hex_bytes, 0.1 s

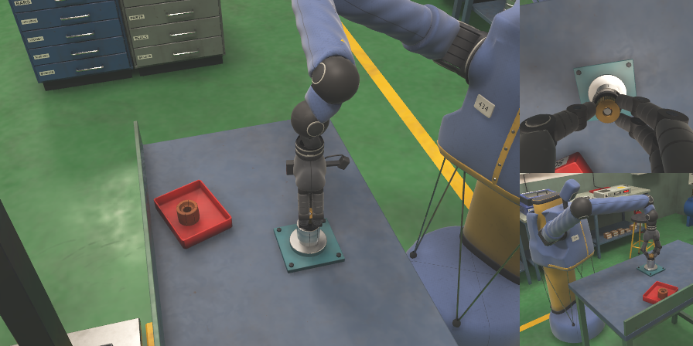R 72 908 898, 0 100 1, 1 1 -100, 26, tips 0 -25 176, 15 23 178, -15 23 178. Base. Camera 1886, -3 66 75, 100 5 0

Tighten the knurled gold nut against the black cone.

800800800800802A07ECE800800800800800800800800800800800800
